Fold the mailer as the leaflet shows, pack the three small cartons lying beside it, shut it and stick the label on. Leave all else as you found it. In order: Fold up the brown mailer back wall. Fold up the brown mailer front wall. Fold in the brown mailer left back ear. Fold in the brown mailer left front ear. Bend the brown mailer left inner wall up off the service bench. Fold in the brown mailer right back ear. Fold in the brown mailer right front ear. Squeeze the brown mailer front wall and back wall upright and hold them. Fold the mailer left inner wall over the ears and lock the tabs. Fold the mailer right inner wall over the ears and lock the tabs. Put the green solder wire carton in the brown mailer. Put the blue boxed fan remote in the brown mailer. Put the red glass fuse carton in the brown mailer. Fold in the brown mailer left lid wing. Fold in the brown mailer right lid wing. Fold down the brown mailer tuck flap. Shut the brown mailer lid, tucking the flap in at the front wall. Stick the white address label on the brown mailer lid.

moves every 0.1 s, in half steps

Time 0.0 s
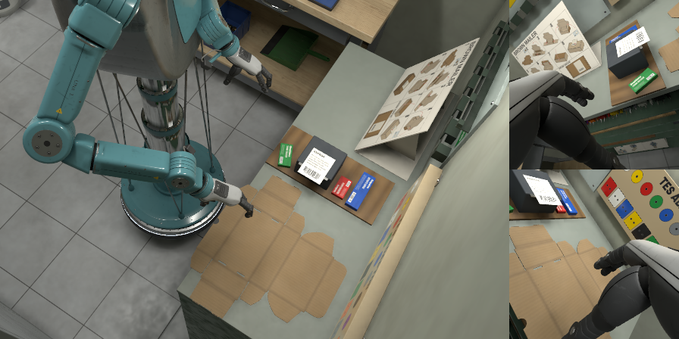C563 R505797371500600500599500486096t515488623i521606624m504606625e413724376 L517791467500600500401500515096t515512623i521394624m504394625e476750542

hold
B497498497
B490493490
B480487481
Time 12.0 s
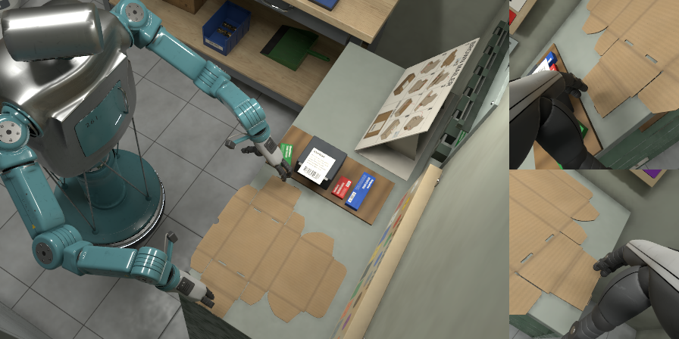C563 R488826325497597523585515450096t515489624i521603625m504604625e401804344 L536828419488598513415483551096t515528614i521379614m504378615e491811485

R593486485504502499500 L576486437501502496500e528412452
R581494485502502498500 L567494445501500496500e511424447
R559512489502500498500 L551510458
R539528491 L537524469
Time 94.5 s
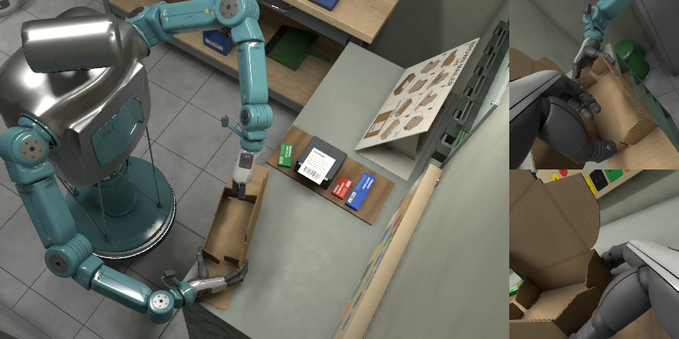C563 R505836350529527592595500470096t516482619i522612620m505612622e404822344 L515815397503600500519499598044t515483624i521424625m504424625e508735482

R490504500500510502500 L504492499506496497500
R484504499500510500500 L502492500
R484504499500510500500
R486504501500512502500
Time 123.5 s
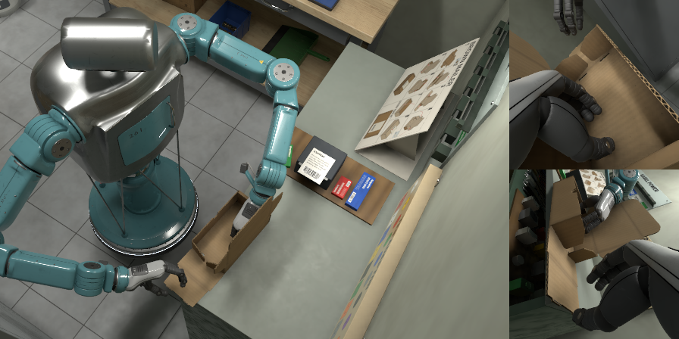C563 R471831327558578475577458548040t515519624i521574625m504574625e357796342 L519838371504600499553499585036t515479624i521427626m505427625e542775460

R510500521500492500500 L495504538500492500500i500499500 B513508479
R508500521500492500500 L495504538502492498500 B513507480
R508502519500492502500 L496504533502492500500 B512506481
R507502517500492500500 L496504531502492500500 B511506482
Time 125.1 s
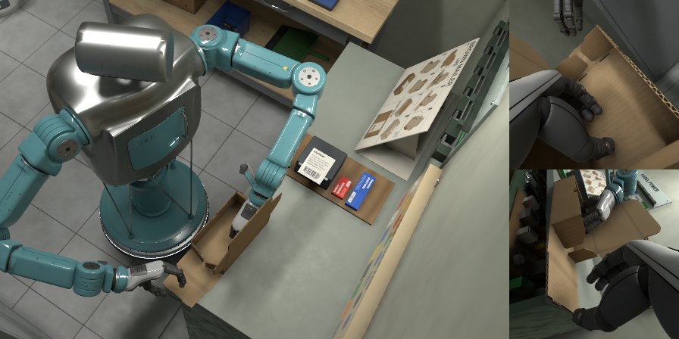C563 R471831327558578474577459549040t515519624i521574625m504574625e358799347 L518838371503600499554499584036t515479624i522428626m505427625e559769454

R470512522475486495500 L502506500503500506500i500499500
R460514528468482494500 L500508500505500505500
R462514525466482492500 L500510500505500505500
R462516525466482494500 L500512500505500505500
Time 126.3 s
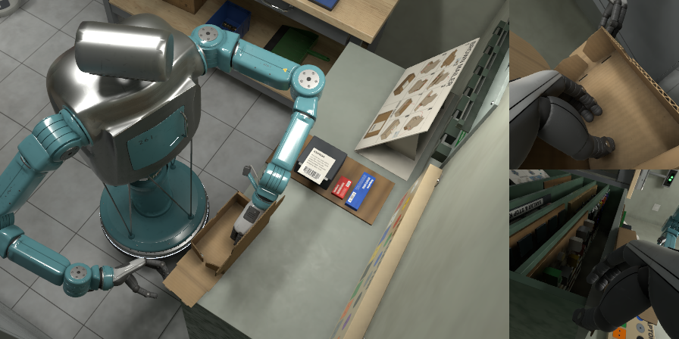C563 R462848331578547459550492586040t515519624i521574625m504574625e351814364 L518838370497600502554500584035t515478625i521429626m504428625e559771453

R541502468498498500500 Lt500501500i500496500
R527496479 Li500496500
Lt500501499i500497500
R502500498m500501500
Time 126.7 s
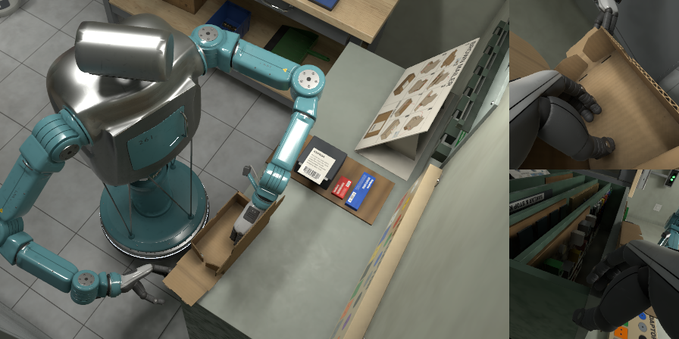C563 R466848328578547459550493587040t515519624i521574625m504574625e357816360 L518838370497600502554500584037t515479624i521426625m504428625e559771453

Li500498500
Li500499500
R502486500504500499500m500500501
R502462500510498498500 Li500499501
R504444499513494495500e496478480
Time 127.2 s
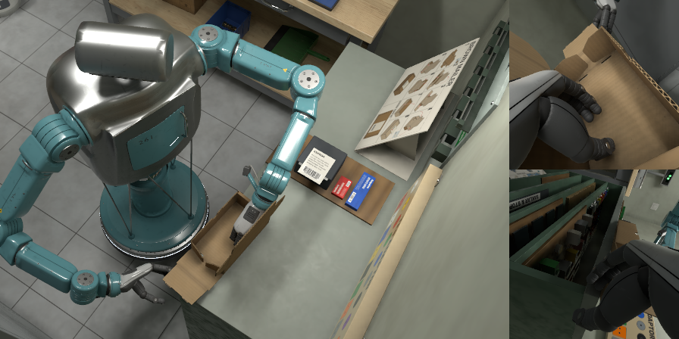C563 R466845328579547461549490587040t515519624i521574625m504575626e357815359 L518838370497600502554500584037t515479624i521426625m504428625e559771453

R504438501515494495500 Li500500501m500498502
R511440506517494495500
R519444515518492497500m500500499
R526450520518490499500
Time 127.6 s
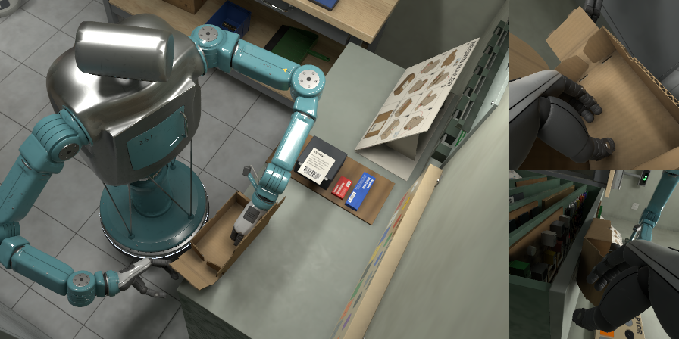C563 R468832330582549470544479587040t515519624i521574625m504574626e358812355 L518838370497600502554500584036t515479624i521427626m504428625e559772453

R530452521518490499500 Lm501497501
R536456520516490501500
R544464520513490502500m499501500 Li500500499
R550470517511490504500
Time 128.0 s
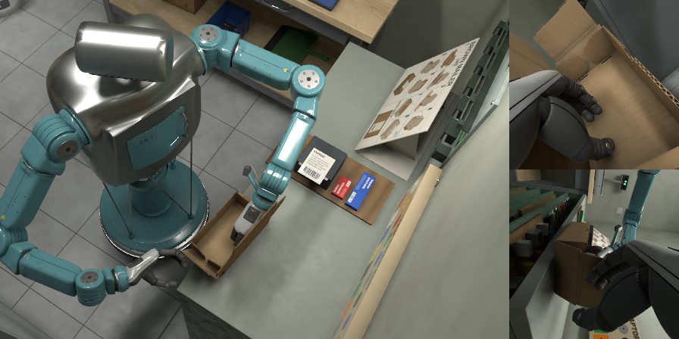C563 R476823335584552482538469587040t515519624i521574625m504574625e365812350 L518838370497600502554500584037t515479624i521427626m505428625e559772453

R553474512511492504500e553500468 Li500501499
R556476508509492504500 Li500501500m500497502
R560482503507492507500 L501512504m500498501
R560486507505496507500m500501501 Lt501495500i500503500m500501501
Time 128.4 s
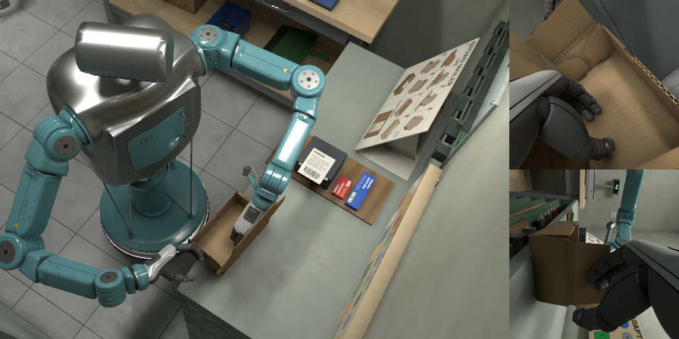C563 R487818337582556491534465587040t515519624i521574625m504574625e377812343 L518838370497600502554500584036t515479624i521427625m505428625e559772453

R558490518503500506500 Lt501490499i500506499m500503500
R542492521503502504500 Lt501488498i500507499
R521496512 Lt500492499
R505498503500500500500 Lt500499500i500501500m500500501
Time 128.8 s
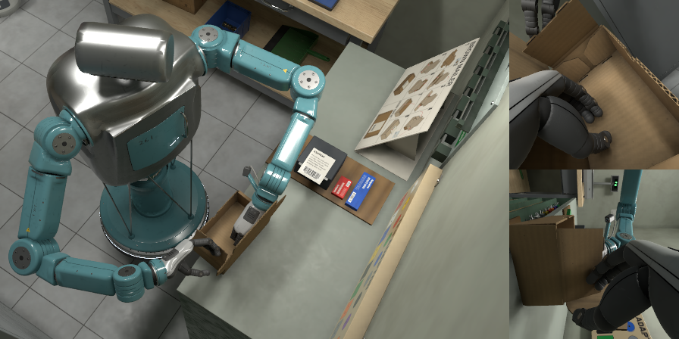C563 R496816340581559492535464587039t515519624i521572625m504575626e385813341 L518838370497600502554500584021t516469623i521433624m505432624e559772453

Ri500502500 Lt499510502i500494501m499496501
Ri500503500 Li500493502m499494502
R502502500 Lt499511502i500492502
R510508510500508502500i500504501 L501512504500500500500t500510501i500492501m500494502
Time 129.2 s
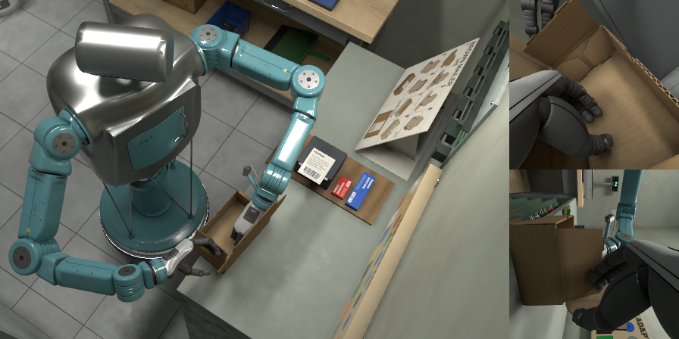C563 R496816340581559492535464587039t515519624i521572625m504575626e385812341 L518838370497600503554499584029t515475624i521431625m504430624e559772453

R520514529503518506500 L501512504494500499500t500508501i500492501m500494502
R523524536501524506500i499504501 L501514504492500499500i500493501
R523532534499528504500 L501516506490500500500t500506500i500497500m500496501
R519540527495526505500 L501516506490500500500t499506501i500502500
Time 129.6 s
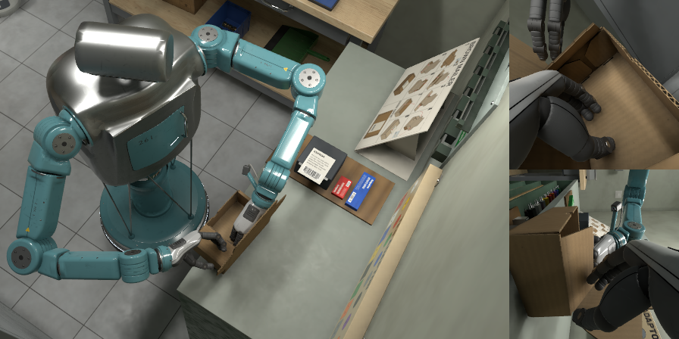C563 R499821346576561480549465580040t515519624i520574625m504575626e384813342 L518838370498600497553504584039t516479624i521424626m504425626e559772455

R514544522489524508500 L503518506490500500500i500504500m500502500
R513546514482518512500i501502500 L503518506492500499500i500504500m500503499
R511546506474510515500
R512546498469504520500i501500500 Lm500502499
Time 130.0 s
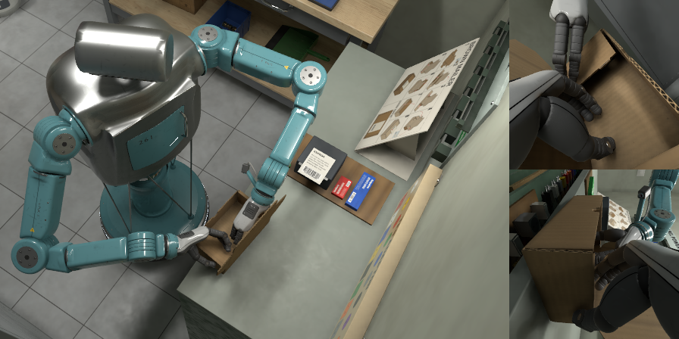C563 R501830349568563463561479576043t514518624i520577626m504575626e385816344 L518837370499600492553507584037t516479624i521427626m504427626e560772457

R513546495468502522500t501502500i501499500
R511532496477502517500t501503500m500498500 Lt498506501
R506516497t501507499i500495499m500497499
Rt501511499i500493499m500496499
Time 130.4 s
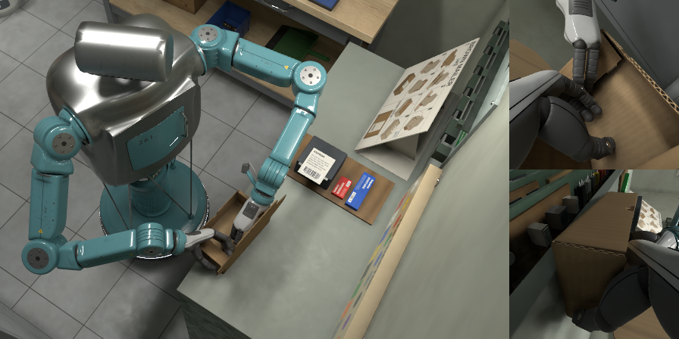C563 R503835348561563452563498577042t514519624i521577626m504573626e390818344 L518837370499600492553507584036t516479624i521428626m504427625e560772457

Rt501508499i500494499 Lt498506501
Rt502506500i500497500m500499500
Rt502504500 Lt497505501
Rt502506499
R504504497t503517496i500490498m501496499
